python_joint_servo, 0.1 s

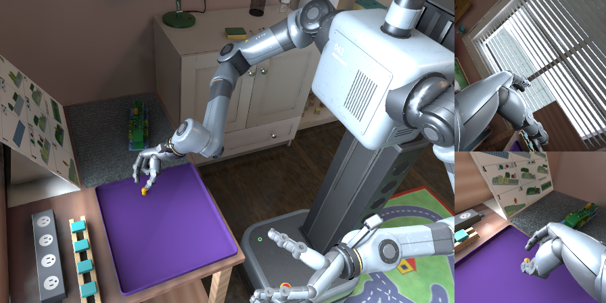R joints 37 39 -65 96 12 -80 147, 622 -136 51, 40 32 -86, 38 -91 -16, 13, tips 17 26 124, 25 67 125, 6 44 75, -13 40 67. L joints -31 32 1 129 -25 -11 150, 498 320 296, 78 -62 2, -62 -78 8, 96, tips 17 13 122, 29 -106 123, 6 -107 125, -18 -107 121. Torso joints 649. Base. Camera 732 543 849, -34 -63 -70, -92 38 10
right.servo_j([0.652, 0.686, -1.130, 1.671, 0.212, -1.400, 2.571])
right.gripper.move(0.013)
right.move_thumb(0.017, 0.026, 0.124)
right.move_index(0.025, 0.067, 0.125)
right.move_middle(0.006, 0.044, 0.075)
right.move_ring(-0.013, 0.040, 0.067)
left.servo_j([-0.544, 0.562, 0.020, 2.260, -0.437, -0.189, 2.615])
left.gripper.move(0.096)
left.move_thumb(0.017, 0.013, 0.122)
left.move_index(0.029, -0.106, 0.123)
left.move_middle(0.006, -0.107, 0.125)
left.move_ring(-0.018, -0.107, 0.121)
torso.move(0.649)
base.move(0.000, 0.000, 0.000)

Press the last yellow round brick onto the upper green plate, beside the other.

right.servo_j([0.651, 0.675, -1.136, 1.654, 0.205, -1.393, 2.579])
right.move_thumb(0.017, 0.025, 0.124)
right.move_index(0.026, 0.066, 0.125)
right.move_middle(0.006, 0.044, 0.074)
right.move_ring(-0.013, 0.040, 0.066)
